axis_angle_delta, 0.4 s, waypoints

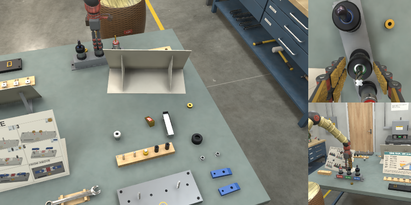R 503 -266 127, 0 0 -100, -97 26 0, 57. Base. Camera 1791 -471 1146, -59 26 -76, 36 93 4

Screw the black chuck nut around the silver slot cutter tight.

position: 0.0 -0.1 0.0; rotation: -0.01 0.01 1.00 54.6
base: 0.0 0.0 0.0
